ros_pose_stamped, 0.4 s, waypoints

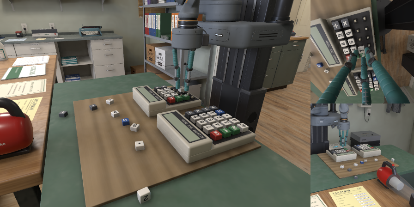R 298 112 87, 0 1 -100, -87 -50 -1, 27. Camera 663 676 328, -37 -83 -43, -91 41 0
pose: {position: {x: 0.2979, y: 0.1118, z: 0.0870}, orientation: {x: -0.866, y: 0.500, z: 0.000, w: 0.005}}
gripper: {position: 0.0267}

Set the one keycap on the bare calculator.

pose: {position: {x: 0.2987, y: 0.1129, z: 0.0684}, orientation: {x: -0.868, y: 0.497, z: 0.000, w: 0.005}}
gripper: {position: 0.0230}
